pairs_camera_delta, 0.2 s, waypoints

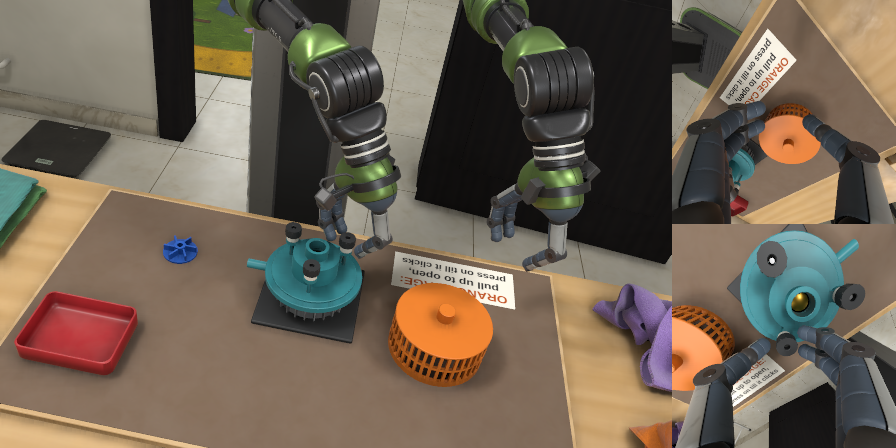R 19 21 918, -19 69 70, -71 -59 39, 30, tips 0 -24 145, 12 23 147, -12 23 146. L 252 30 887, -18 67 72, 47 70 -54, 41, tips 0 30 145, 12 -28 147, -12 -29 147. Base. Camera 740, 12 -75 -65

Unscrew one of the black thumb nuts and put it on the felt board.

R: position x=+0 y=+0 z=+1 rotation rx=-0.2 ry=+0.4 rz=+0.6 grip=+1 thumb thumb_x=+0 thumb_y=+0 thumb_z=+0 index index_x=+0 index_y=+1 index_z=-1 middle middle_x=+0 middle_y=+0 middle_z=+0 | L: position x=+0 y=+0 z=+0 grip=+1 thumb thumb_x=+0 thumb_y=+0 thumb_z=+0 index index_x=+0 index_y=-1 index_z=+0 middle middle_x=+0 middle_y=+0 middle_z=+0 | base forward=+0 left=+0 turn_left=+0.0
